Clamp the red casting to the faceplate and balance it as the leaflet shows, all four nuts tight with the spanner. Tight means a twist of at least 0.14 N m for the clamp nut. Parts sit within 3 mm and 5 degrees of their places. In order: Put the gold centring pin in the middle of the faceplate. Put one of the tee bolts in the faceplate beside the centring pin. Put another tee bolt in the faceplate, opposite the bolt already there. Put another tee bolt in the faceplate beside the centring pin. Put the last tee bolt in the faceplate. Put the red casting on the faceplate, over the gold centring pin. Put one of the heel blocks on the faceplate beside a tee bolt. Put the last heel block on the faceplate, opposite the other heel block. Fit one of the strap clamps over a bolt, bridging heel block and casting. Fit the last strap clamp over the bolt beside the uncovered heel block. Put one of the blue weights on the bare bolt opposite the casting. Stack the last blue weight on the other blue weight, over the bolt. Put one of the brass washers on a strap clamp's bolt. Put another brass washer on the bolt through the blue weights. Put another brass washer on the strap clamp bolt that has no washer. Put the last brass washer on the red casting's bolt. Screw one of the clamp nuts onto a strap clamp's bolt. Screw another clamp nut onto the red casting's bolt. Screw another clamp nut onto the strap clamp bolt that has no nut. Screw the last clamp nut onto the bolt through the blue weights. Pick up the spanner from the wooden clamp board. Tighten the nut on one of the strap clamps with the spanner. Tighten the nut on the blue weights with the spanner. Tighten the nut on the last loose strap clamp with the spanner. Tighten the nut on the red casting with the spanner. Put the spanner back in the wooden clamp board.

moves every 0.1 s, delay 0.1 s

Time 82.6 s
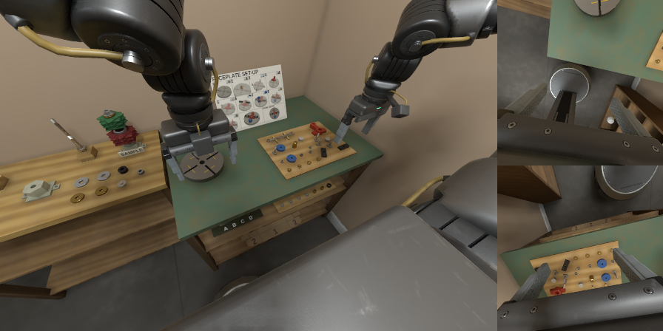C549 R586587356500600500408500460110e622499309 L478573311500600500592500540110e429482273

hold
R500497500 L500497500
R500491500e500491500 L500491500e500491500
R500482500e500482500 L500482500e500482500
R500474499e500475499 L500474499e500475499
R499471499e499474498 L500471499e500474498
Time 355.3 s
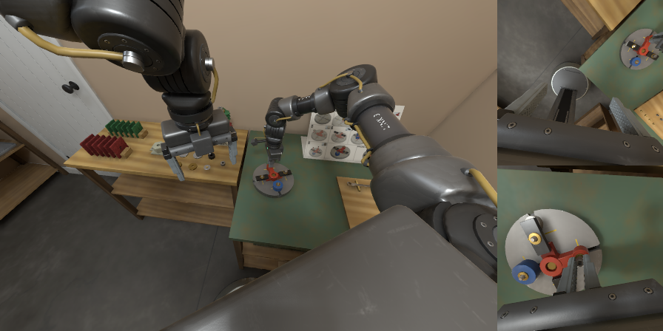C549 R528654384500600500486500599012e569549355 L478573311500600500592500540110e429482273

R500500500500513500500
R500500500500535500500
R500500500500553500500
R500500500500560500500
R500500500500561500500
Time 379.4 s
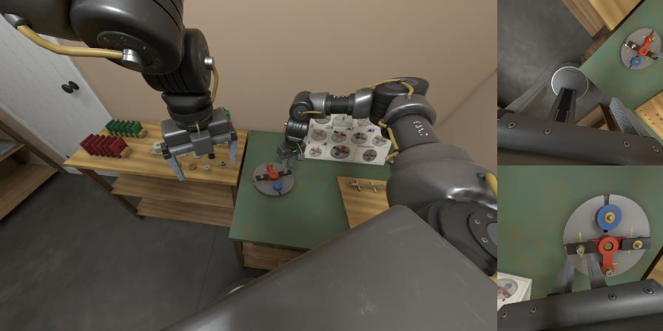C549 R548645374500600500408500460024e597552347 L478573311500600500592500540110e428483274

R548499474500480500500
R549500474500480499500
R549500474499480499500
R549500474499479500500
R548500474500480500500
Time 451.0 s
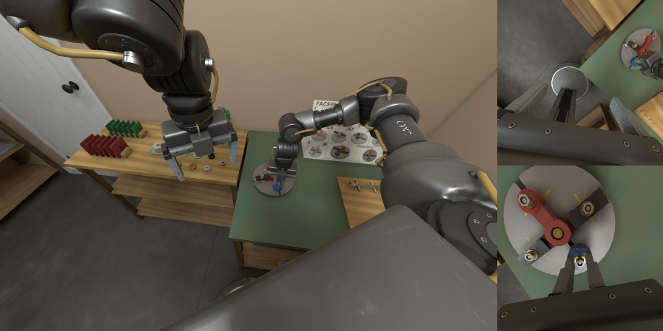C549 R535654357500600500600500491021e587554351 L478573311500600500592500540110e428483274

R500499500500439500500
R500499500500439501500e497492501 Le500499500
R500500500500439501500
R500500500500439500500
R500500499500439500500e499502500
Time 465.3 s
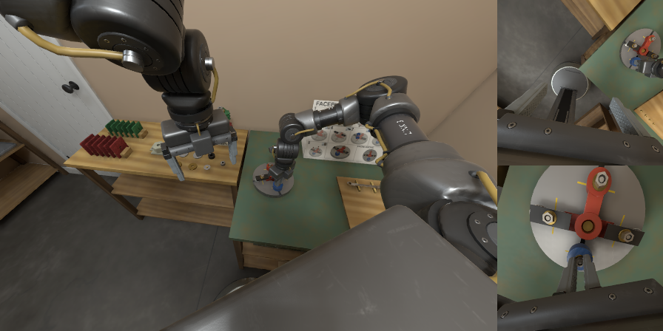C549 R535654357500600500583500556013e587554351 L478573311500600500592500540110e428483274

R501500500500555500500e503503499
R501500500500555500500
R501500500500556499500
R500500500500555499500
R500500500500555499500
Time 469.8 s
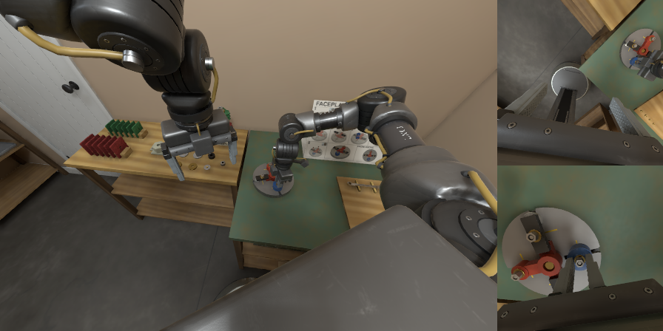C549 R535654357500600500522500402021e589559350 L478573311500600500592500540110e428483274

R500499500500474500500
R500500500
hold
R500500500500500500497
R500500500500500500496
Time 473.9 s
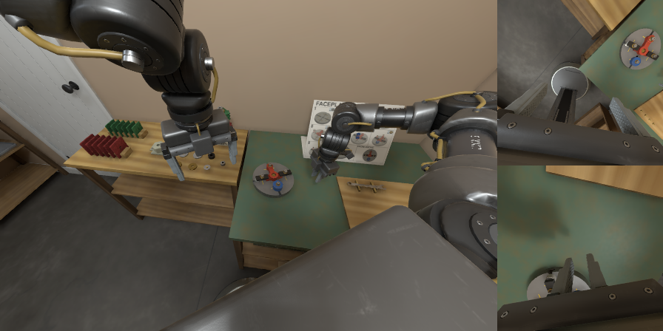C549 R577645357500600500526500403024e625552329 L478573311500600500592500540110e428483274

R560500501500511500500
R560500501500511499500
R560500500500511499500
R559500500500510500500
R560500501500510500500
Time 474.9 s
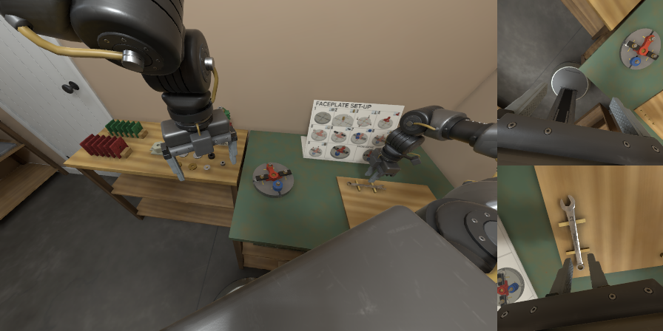C549 R636647358500600500491500400027e643553303 L478573311500600500592500540110e428483274

R513527500
R503517500
hold
hold
R500499500500501499500
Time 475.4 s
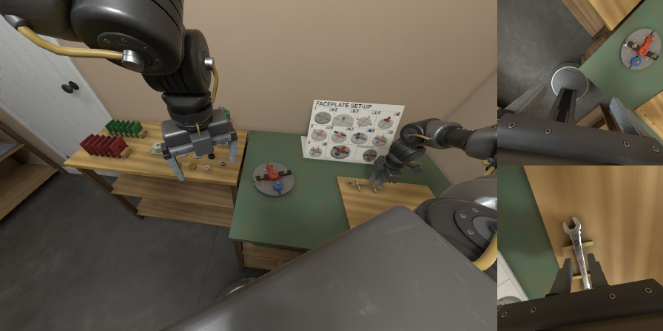C549 R643657358500600500488500401027e642555306 L478573311500600500592500540110e428483274

R500499500
R500500500500500500500
R499504500
R500510500500501500500
R500513500
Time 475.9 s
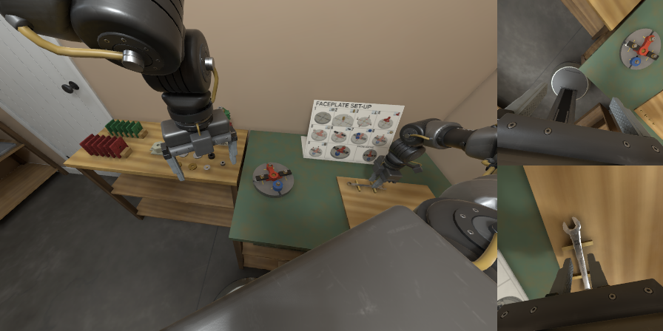C549 R643657358500600500487500401027e642555306 L478573311500600500592500540110e428483274

R500513501
R499510501
hold
hold
R500499499
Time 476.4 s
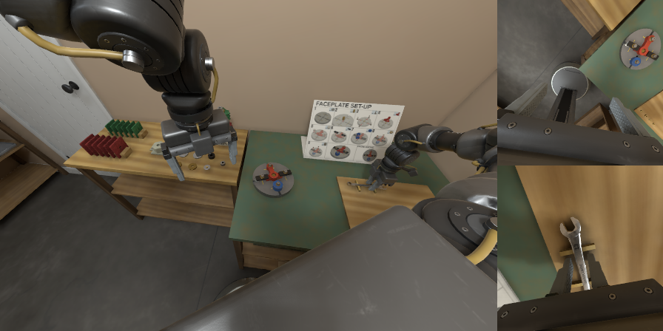C549 R643663358500600500486500401027e640557309 L478573311500600500592500540110e428483274

R500499499500500500473
hold
hold
hold
hold
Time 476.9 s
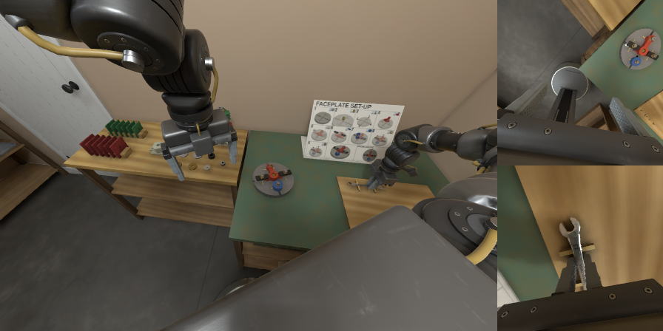C549 R643663358500600500486500401014e640556308 L478573311500600500592500540110e428483274

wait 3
R500496501501500500500
R500491501502500500500
R499483501503499500500
R498479500503498500500
R495477501502496500500
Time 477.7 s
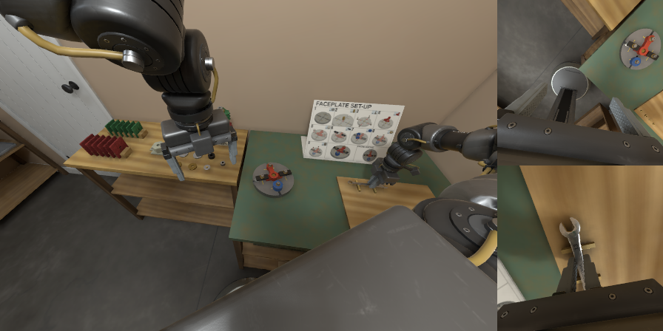C549 R644660358500600501486501401013e642555306 L478573311500600500592500540110e428483274

R493478501500495500500
R490481502500493500500
R487484502500491500500
R484487502500488500500
R483489502500487500500
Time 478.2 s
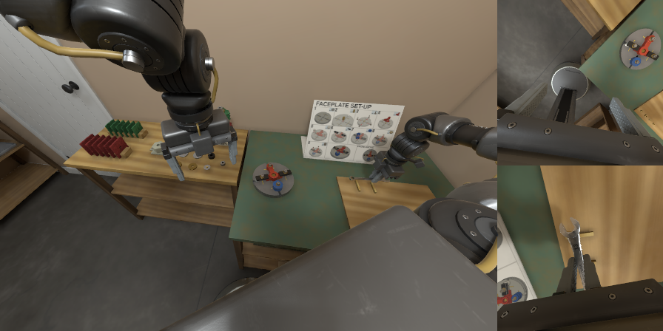C549 R640650359500600504495504400013e644553302 L478573311500600500592500540110e428483274

R483492503500485500500
R482495502500484500500
R482497503500482500500
R482498502500481500500
R482499502500480500500
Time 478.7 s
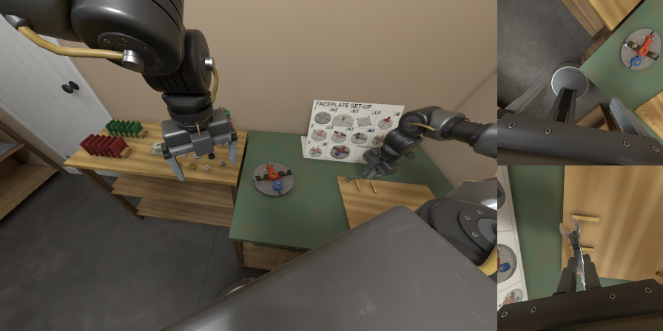C549 R631646361499600504523504403013e643553303 L478573311500600500592500540110e428483274

R482500502500480500500
R482500503500480500500
R481499503500479500500
R481499503500479500500
R482499502500480500500
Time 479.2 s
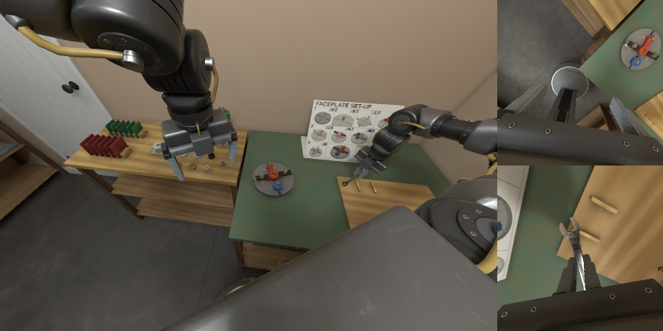C549 R622646362498600503555504417013e641553307 L478573311500600500592500540110e428483274

R482500502500480500500
R482500502500479500500e494497510 Le500500500
R482500502500479500500
R482498504500480501500
R483499502499480500500
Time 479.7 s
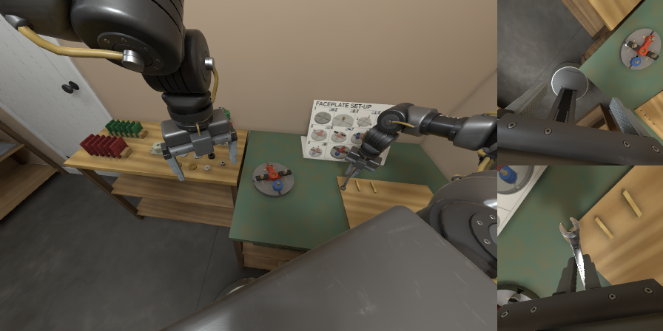C549 R613646363497600503581504442013e639553311 L478573311500600500592500540110e428483274

R482499502500479500500
R482500502500479500500
R482500502500479500500
R482499502500480500500
R482499502500480500500
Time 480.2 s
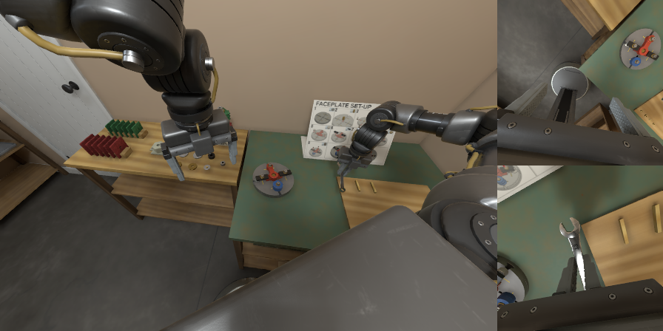C549 R605646365497600501596503474013e635553316 L478573311500600500592500540110e428483274

R482499502500480500500
R482500503500479500500
R482500503500479500500
R482499503500479501500
R482499502500480501500
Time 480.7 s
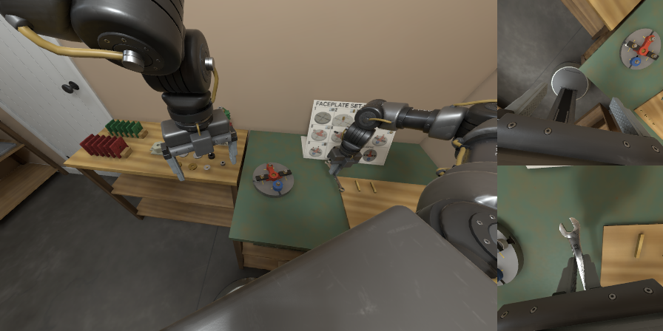C549 R596646366497600500600503509013e631553322 L478573311500600500592500540110e428483274

R482499502500480500500
R482500502500480500500e489495512
R482500502500479500500e489496514
R482499502500479500500
R482499502500479500500
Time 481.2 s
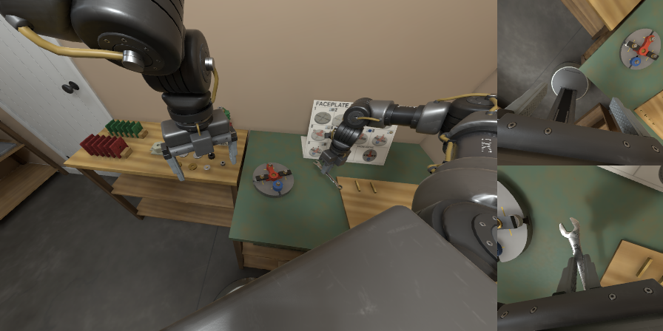C549 R587646367496600498590504543013e626552327 L478573311500600500592500540110e428483274

R482499502500480500500
R483500502500480500500
R483500502500480500500
R482499503500479500500
R482499503500479500500
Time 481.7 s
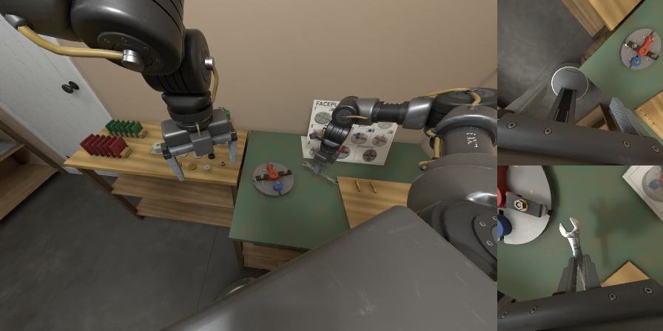C549 R578646368497600497569504572013e620551333 L478573311500600500592500540110e428483274

R483499502500479500500
R484500502500480500500
R485500502500480500500
R485502502500482500500
R486505502500485500500e487497510
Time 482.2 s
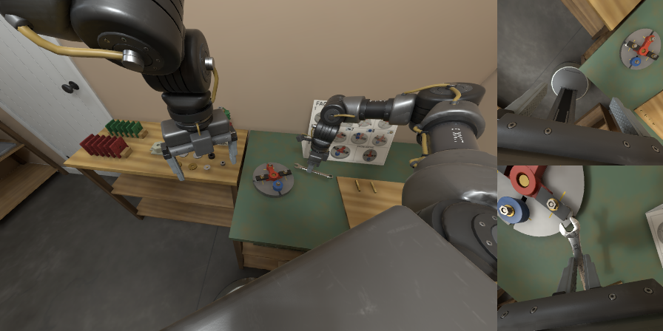C549 R570646370499600497540504592013e614551338 L478573311500600500592500540110e428483274

R489510501500490500500
R493512501500494500500
R497513500
R499512500
R500510500
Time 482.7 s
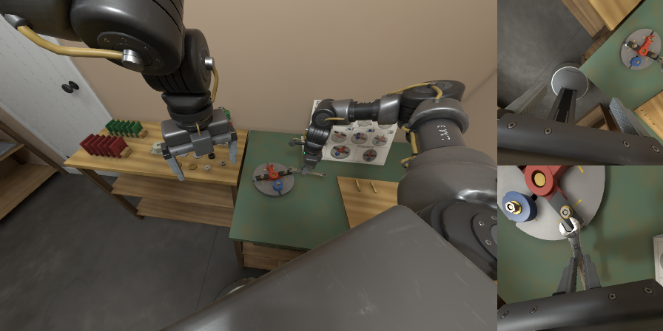C549 R565651370499600496524504597013e609552341 L478573311500600500592500540110e428483274

R500507500
R500504500
hold
hold
hold
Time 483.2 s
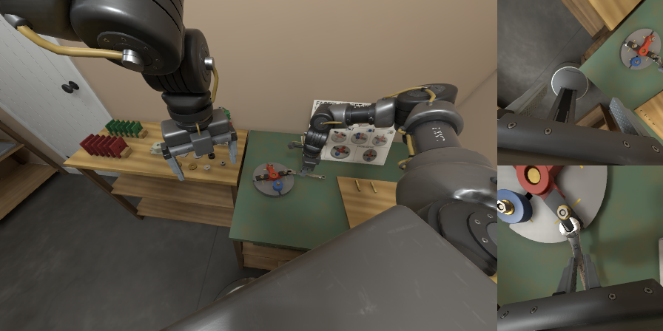C549 R565654370499600496524504597013e608554342 L478573311500600500592500540110e428483274

R499499500
R498499502
R497499502501500500500
R496499502
R496499500
hold
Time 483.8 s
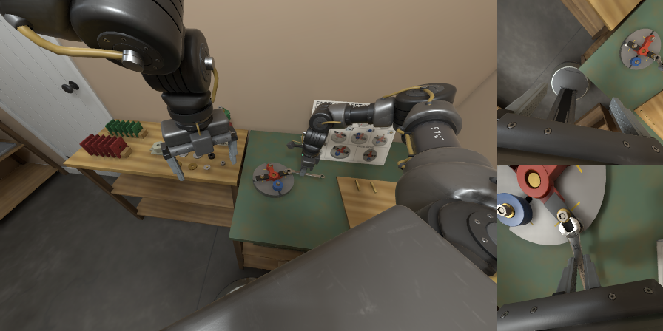C549 R564654371499600497524503597013e607554342 L478573311500600500592500540110e428483274

R499499498500501500500
R499500497500503500500
R499500495500505500500
R498500494500507500500
R498499494499509500500
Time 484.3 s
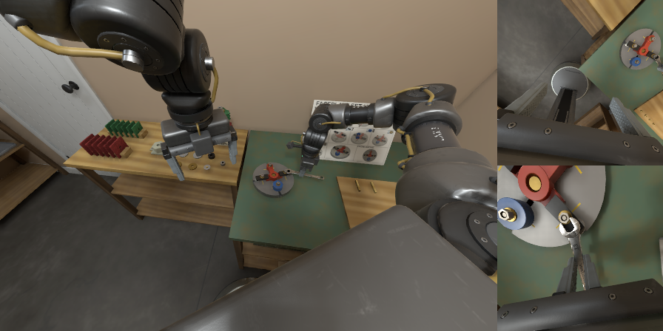C549 R564654370499600497529503596013e607554342 L478573311500600500592500540110e428483274

R497499494499509500500
R496499494500509500500
R496500495500507500500
R496500497
R495500500499501500500
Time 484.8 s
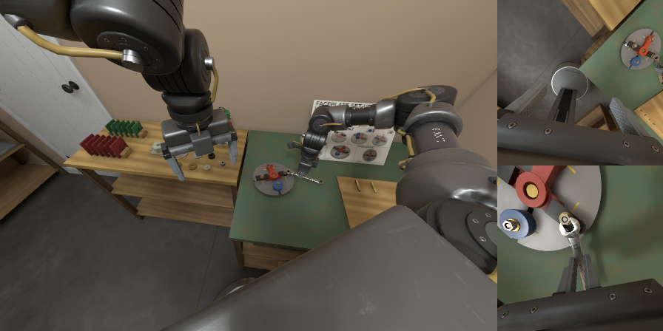C549 R562654368499600497543503590013e608554341 L478573311500600500592500540110e428483274

R494499501
R494499501500500500500
R495499501
hold
hold
